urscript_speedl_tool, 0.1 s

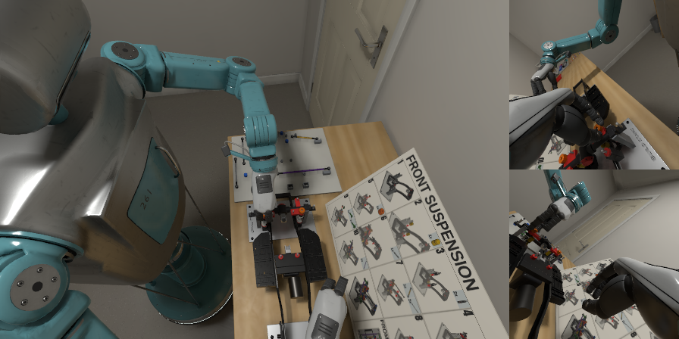R 126 587 80, 37 82 43, 32 -55 78, 12, tips 15 33 124, 21 60 125, 4 60 125. L -13 619 275, 1 100 -3, -11 3 99, 0, tips 9 -36 125, 23 -53 125, 7 -45 69. Base. Camera 732, -5 83 55, 100 6 0

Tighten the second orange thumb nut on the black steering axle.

speedl(in_tool([0.000, 0.000, 0.000, 0.00, 0.00, 0.00]), a=5) # right
rq_move(223) # right
set_thumb([0.000, 0.000, 0.000]) # right
set_index([0.000, 0.000, 0.000]) # right
set_middle([0.000, 0.000, 0.000]) # right
speedl(in_tool([0.000, 0.000, 0.000, 0.00, 0.00, 0.00]), a=5) # left
rq_move(255) # left
set_thumb([-0.027, 0.016, 0.001]) # left
set_index([0.027, -0.022, 0.009]) # left
set_middle([0.000, 0.000, 0.000]) # left
set_base([0.000, 0.000, 0.00])
